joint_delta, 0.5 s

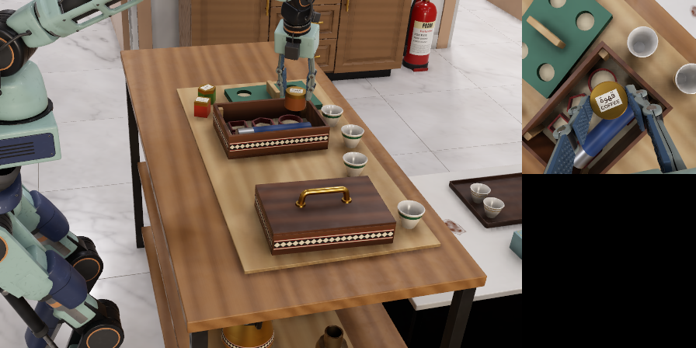R joints 26 58 45 69 -31 56 -36, 694 29 136, 15 20 -97, 78 -63 0, 52. Torso joints 350. Base. Camera -19 -1404 897, 34 77 -54, 93 -38 4

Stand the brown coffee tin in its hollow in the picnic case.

R471546495494472463517490
